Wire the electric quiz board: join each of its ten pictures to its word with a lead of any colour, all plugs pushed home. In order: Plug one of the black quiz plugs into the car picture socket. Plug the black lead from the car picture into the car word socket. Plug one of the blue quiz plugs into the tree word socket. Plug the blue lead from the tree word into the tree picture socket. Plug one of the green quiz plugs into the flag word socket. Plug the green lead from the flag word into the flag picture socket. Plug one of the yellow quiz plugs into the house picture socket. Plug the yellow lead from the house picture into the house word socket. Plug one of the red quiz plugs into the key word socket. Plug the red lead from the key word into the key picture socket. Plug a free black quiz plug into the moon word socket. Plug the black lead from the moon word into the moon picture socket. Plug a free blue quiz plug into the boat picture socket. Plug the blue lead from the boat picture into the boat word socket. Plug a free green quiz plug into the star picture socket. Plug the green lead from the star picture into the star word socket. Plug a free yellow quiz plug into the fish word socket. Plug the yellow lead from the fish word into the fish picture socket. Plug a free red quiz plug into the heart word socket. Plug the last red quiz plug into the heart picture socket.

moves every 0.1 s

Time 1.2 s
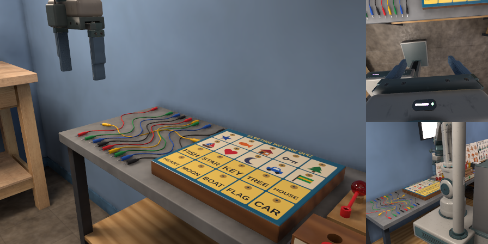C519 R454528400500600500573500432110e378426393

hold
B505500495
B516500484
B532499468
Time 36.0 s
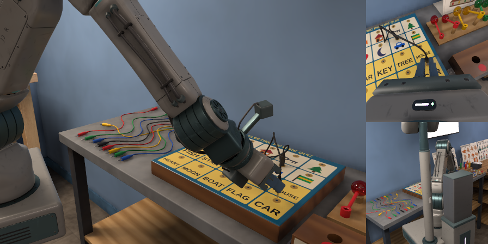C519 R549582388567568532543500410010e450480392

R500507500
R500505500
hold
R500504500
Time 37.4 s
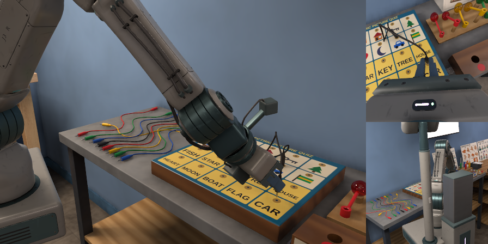C519 R548581388563572530543500410010e450479394

hold
hold
R500503500
R500506500
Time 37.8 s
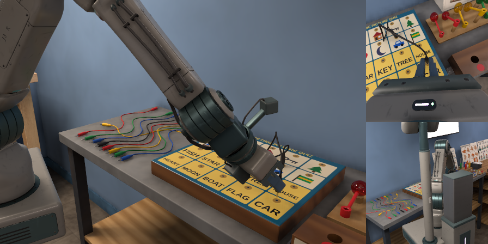C519 R549581388563572529543500410010e450479394

R501507500
R500506500
R500504500
hold
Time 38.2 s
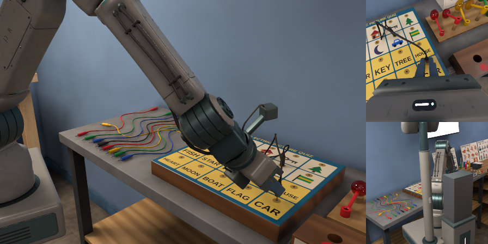C519 R549583388563572530543500410010e451480394

hold
hold
R500504500
R500508500
R500511500
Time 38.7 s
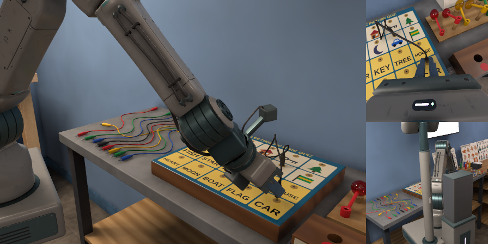C519 R549584388563572530543500410010e452481393

R500512500
R500511500
R500509500
R500505500
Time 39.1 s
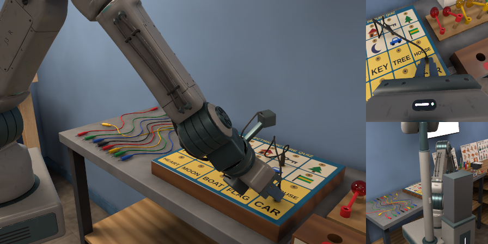C519 R549586388563571530543500410010e453482392

R500500500
hold
R500499500
hold
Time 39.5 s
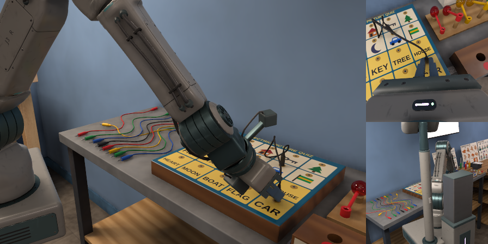C519 R549586388563572530543500410010e453481393

hold
R500499500500500500510
R500499500500500500506
hold
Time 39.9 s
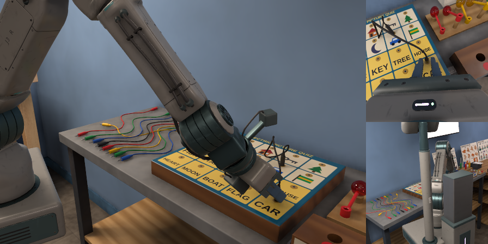C519 R549586388563572530543500410015e453481393

hold
R497498499
R493493497
R487484494500500501500
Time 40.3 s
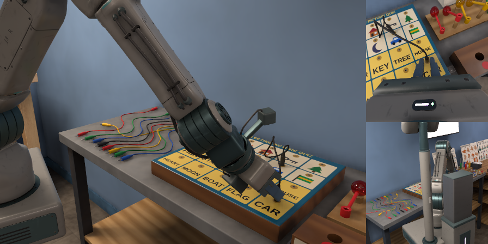C519 R547585388563572529543500410016e451480393

R482476492499500503500
R482467493498500505500
R488460496497500507500
R495455498496500509500
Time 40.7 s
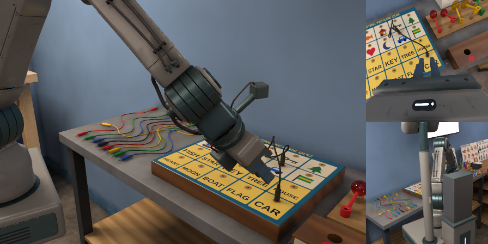C519 R541571385558576528543500410016e442474398

R498453499496500509500
R498456499497500508500
R498463499497500507500
R499476499498500505500
